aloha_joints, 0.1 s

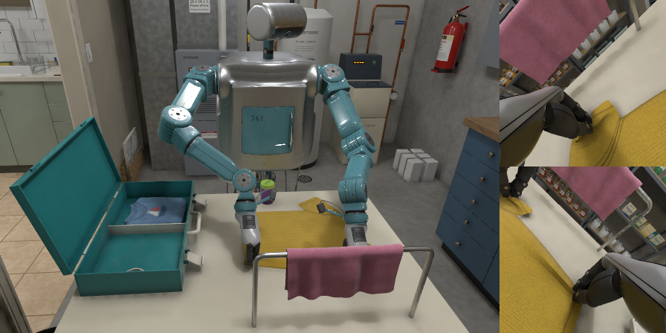R joints 85 20 -110 77 -139 52 -96, 598 -98 817, 0 0 -100, 100 0 0, 0, tips 15 38 125, 22 50 125, 5 50 125. L joints 59 13 -48 54 24 -56 33, 670 166 816, 0 0 -100, -100 0 0, 0, tips 15 -40 125, 22 -52 126, 4 -50 125. Torso joints 309. Base. Camera 1327 -170 1477, -89 8 -45, 8 100 1
[1.021, 0.236, -0.842, 0.949, 0.415, -0.985, 0.576, 0.00, 0.015, -0.040, 0.125, 0.022, -0.052, 0.126, 0.004, -0.050, 0.125, 1.476, 0.346, -1.913, 1.347, -2.421, 0.916, -1.681, 0.00, 0.015, 0.038, 0.125, 0.022, 0.050, 0.125, 0.005, 0.050, 0.125, 0.309, 0.000, 0.000, 0.000]

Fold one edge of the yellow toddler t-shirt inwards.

[1.022, 0.233, -0.843, 0.940, 0.415, -0.980, 0.573, 0.00, 0.019, -0.076, 0.107, 0.018, -0.028, 0.114, 0.005, -0.040, 0.119, 1.472, 0.344, -1.915, 1.341, -2.421, 0.913, -1.681, 0.00, 0.019, 0.074, 0.108, 0.018, 0.026, 0.114, 0.005, 0.038, 0.120, 0.309, 0.000, 0.000, 0.000]
